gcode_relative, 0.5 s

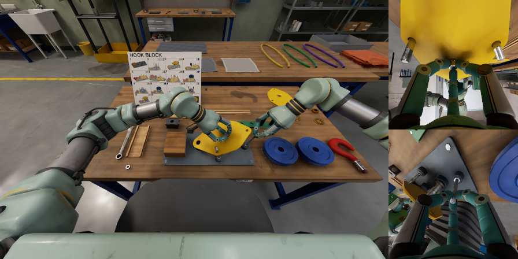R 445 -272 925, -8 53 -84, -88 -43 -19, 6, tips 0 -10 146, 10 6 146, -9 5 145. L 437 -128 943, 2 -72 -70, 88 35 -33, 13, tips 0 15 147, 13 -7 147, -13 -7 147. Base. Head 0 50. Camera 103 -1 1366, 64 0 -77, 0 -100 0

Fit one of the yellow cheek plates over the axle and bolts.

T1 G91 G1 X-1.9 Y10.4 Z3.2 A-8.1 B-1.4 C0.6 S0.0
T1 M100 (thumb) 0.0 4.2 -2.7
T1 M100 (index) -5.0 -3.4 -3.7
T1 M100 (middle) 5.0 -2.8 -2.8
T2 G91 G1 X0.0 Y0.0 Z0.0 A0.0 B0.0 C0.0 S0.0
